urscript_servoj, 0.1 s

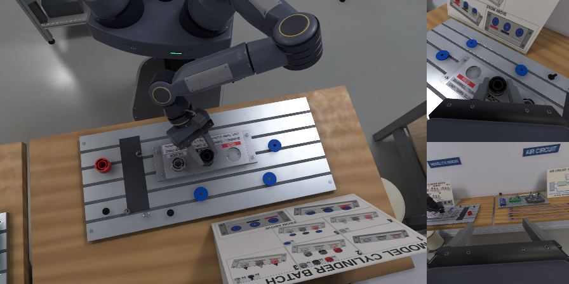R joints 91 1 -4 108 63 97 47, 237 -498 274, 91 30 -30, 31 -95 -2, 110. L joints 21 61 53 111 67 -93 127, 519 192 56, 48 50 -72, 72 -69 0, 39. Torso joints 535. Base. Camera 759 202 876, -32 1 -95, -10 99 4
servoj([1.5910, 0.0149, -0.0692, 1.8829, 1.1068, 1.6970, 0.8127]) # right
rq_move(0) # right
servoj([0.3736, 1.0690, 0.9225, 1.9301, 1.1712, -1.6317, 2.2252]) # left
rq_move(165) # left
set_torso([0.535])
set_base([0.000, 0.000, 0.0000])

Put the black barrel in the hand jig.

servoj([0.3725, 1.0785, 0.9143, 1.9298, 1.1626, -1.6289, 2.2327]) # left
rq_move(255) # left
